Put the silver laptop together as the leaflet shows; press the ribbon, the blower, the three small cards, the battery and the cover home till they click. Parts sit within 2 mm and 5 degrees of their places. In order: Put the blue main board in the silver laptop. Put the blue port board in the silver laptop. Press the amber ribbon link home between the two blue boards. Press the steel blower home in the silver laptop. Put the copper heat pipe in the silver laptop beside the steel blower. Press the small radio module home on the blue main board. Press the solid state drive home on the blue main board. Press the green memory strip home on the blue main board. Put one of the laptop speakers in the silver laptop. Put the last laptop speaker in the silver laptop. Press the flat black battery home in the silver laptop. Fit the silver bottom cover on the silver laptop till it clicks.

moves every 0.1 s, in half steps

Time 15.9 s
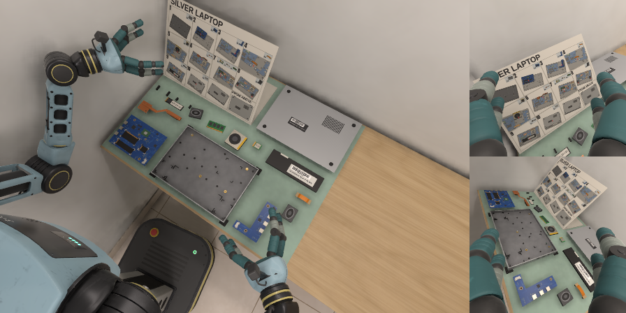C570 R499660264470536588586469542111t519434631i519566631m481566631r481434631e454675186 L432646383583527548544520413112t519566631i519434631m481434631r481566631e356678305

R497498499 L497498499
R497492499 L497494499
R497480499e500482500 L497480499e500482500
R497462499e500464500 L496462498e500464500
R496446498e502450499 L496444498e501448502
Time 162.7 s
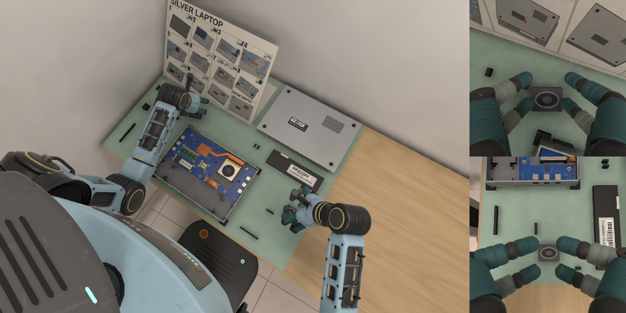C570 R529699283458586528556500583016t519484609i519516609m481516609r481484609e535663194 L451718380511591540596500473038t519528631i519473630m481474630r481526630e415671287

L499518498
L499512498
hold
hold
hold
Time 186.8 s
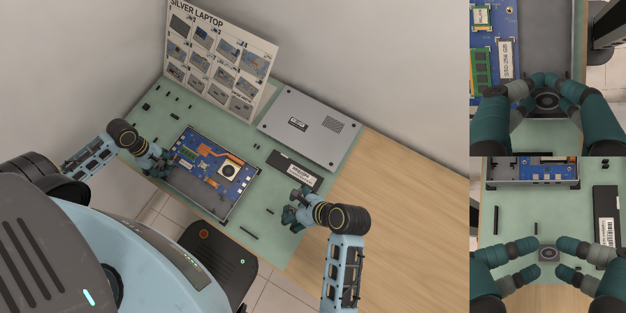C570 R529699283458586528556500583016t519484609i519516609m481516609r481484609e535663195 L427719319527594481443500418000t519502629i519491629m481477631r481522631e362656273

L499492498
L499490498
hold
hold
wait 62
L500500500497500502500
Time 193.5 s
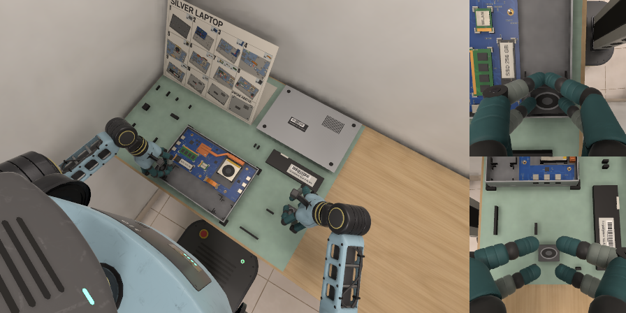C570 R529699284458586528556500583016t519484609i519516609m481516609r481484609e535663195 L427717319527594481442500418000t519502629i519491629m481477631r481522631e361656273

L501502502496500505500
L501502502494500506500
L501502502494500506500
L498504501
L498506501
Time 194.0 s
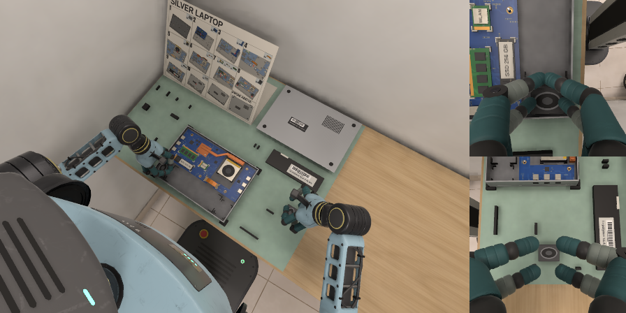C570 R529699283458586528556500583016t519484609i519516609m481516609r481484609e535663195 L427718319524594478442496418000t519502629i519491629m481477631r481522631e363657276

L497506499
L497506499
Lm500520493r500479492
hold
hold
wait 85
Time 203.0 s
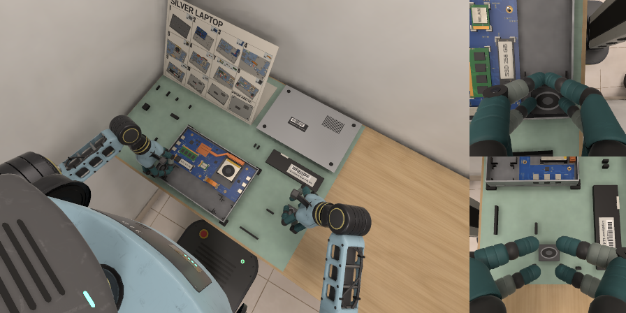C570 R529699283458586528556500583016t519484609i519516609m481516609r481484609e535663195 L427718319524595478442496418000t519502629i519491629m481478631r481522632e363657276

L497504499497500495500
L496504500495500492500
L494502502493500485500
L494502502492500484500
L494502502493500485500
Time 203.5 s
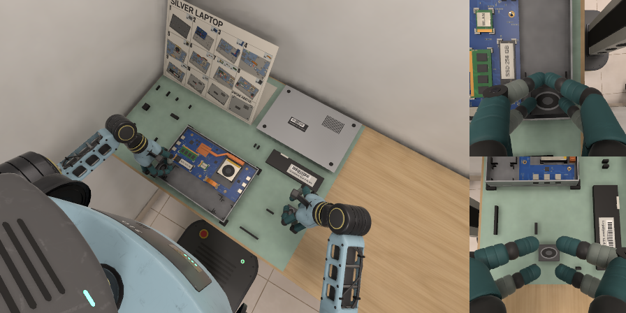C570 R529699283458586528556500583016t519484609i519516609m481516609r481484609e535663195 L427718320532591474442497419000t519502629i519491629m481478631r481522631e362657275

L496502500496500491500
hold
hold
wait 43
L497502499500498500500
L496502498
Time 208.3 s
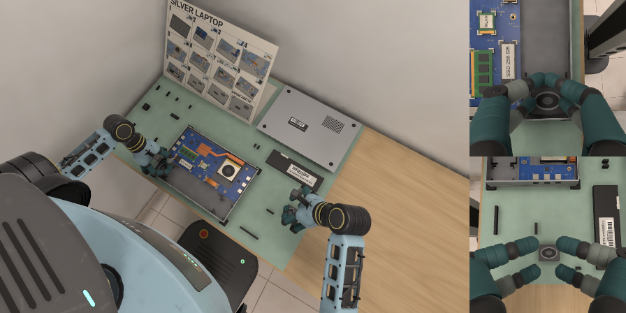C570 R529699283458586528556500583016t519484609i519516609m481516609r481484609e535663195 L427718320534590473442498418000t519502629i519491629m481478631r481522631e362657274

L498502497500496500500
hold
hold
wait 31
Lt500496498i500509496m500518494r500482493
Lt500507501i500499500m500510498r500491497
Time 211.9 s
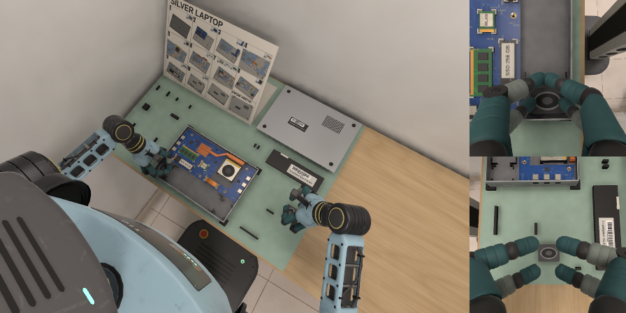C570 R529699284458586528556500583016t519484609i519516609m481516609r481484609e535663195 L427718319534590474444498418000t519502629i519491629m481477631r481522631e362657274

Lt500520502i500487502m500499500r500501499
Lt500522502i500482502m500496500r500505500
L499500498t500518501i500484502m500495500r500506500
Lm500495500
Lm500496500
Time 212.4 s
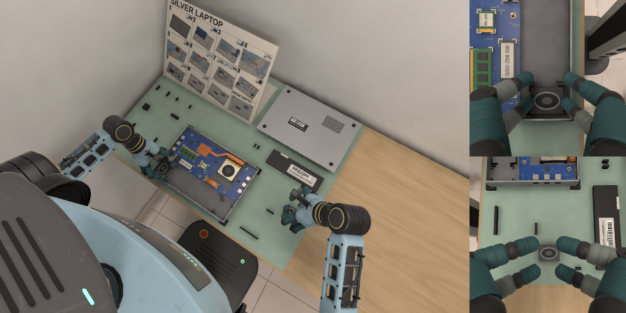C570 R529699283458586528556500583016t519484609i519516609m481516609r481484609e535663195 L426718319534590474444498417035t519526631i519475631m481474631r481526631e362657274

Lm500498500
L499498498m500501500
L499494498m500501500
L499484498
L499468498
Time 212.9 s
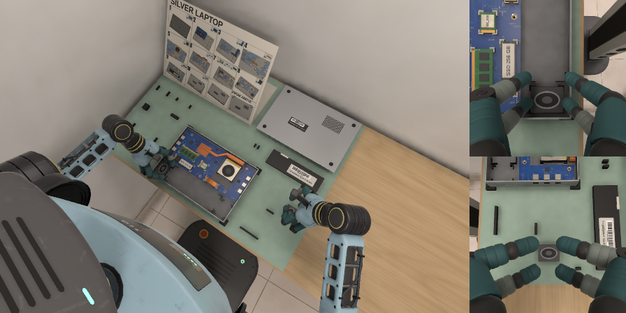C570 R529699284458586528556500583016t519484609i519516609m481516609r481484609e535663195 L426717319534590474444498417038t519527631i519473631m481473631r481527631e362657274

L499458498
L501456497
L499466498
hold
L499492498
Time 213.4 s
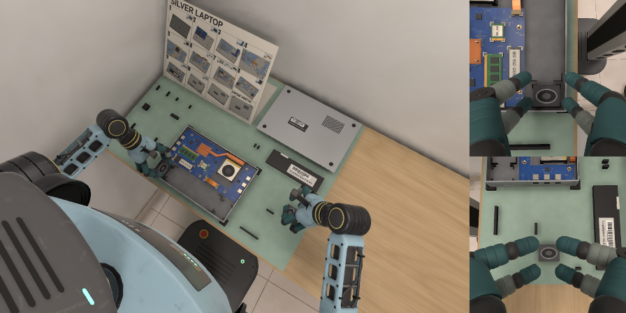C570 R529699284458586528556500583016t519484609i519516609m481516609r481484609e535663195 L426710319534590474444498417038t519527631i519473631m481473631r481527631e360655274

hold
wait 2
Rt500498503i500502503m500502503r500498503
Rt500488513i500512513m500512513r500488513
Rt500472521i500530522m500530522r500470522
Rt500461518i500542519m500542519r500458519
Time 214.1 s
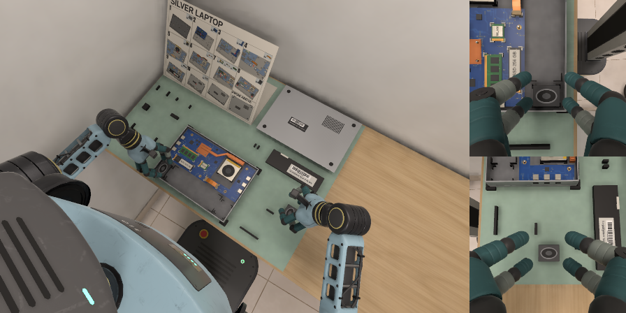C570 R529699284458586528556500583052t519465627i519533626m481533626r481467626e535663195 L426709319534590474444498417038t519527631i519473631m481473631r481527631e360655274

Rt500463509i500538510m500538510r500462510
Ri500523502m500523502r500477502
Rt500489499i500512499m500512499r500488499
hold
Ri500503500
R499504498499500498500t500512500i500488500m500488500r500511500
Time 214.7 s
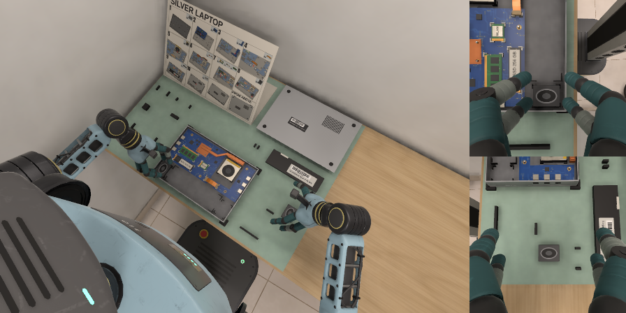C570 R529699284458586528556500583111t519434631i519566631m481565631r481435631e535663195 L426709319534590474444498417038t519527631i519473631m481473631r481527631e360655274

R499514498498500497500m500488500
R499530498496500493500t500511500m500489500r500511500
R497550499493500490500t500511499i500490499m500490499r500510499e487508506
R497556499493500490500t500511500i500489500m500489500r500510500
R497548499495500489500t500511500i500488500m500489500r500511500
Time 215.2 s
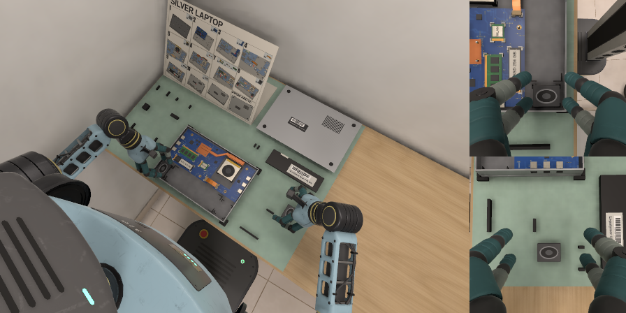C570 R529707284462589525556501583080t519453631i519549631m481549631r481451631e533664196 L426709319534590474444498417038t519527631i519473631m481473631r481527631e360655274

R499530498t500512500i500488500m500489500r500511500
R499514498t500512500i500488500m500489500r500511500
Rt500512500i500488500m500489500r500511500
R499500498t500505500i500495500m500490500r500511500
Rt500504500i500495500m500495500r500505500
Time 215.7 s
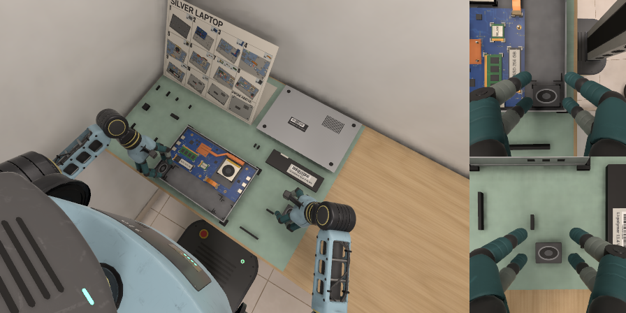C570 R528711284465591524556500583047t519469631i519533631m481533632r481466632e533664196 L426709319534590474444498417038t519527631i519473631m481473631r481527631e360655274

Ri500496500m500496500r500505500
Rt500507498i500491498m500492498r500508498
Rt500501500i500498500m500498500r500502500
R501500497
hold
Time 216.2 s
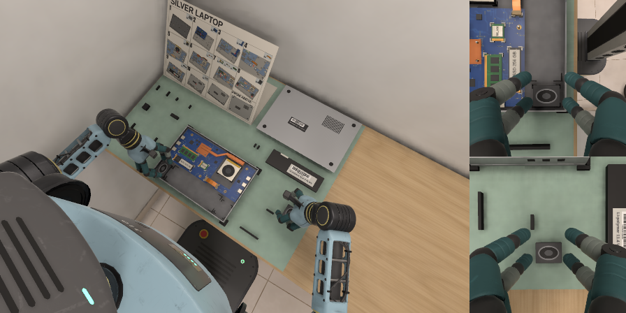C570 R529711284465591524556500583040t519472631i519528631m481528631r481472631e533664196 L426709319534590474444498417038t519527631i519473631m481473631r481527631e360655274

Rm500501500r500499500
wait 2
R500504500
R500510500
R500524500
R502534499
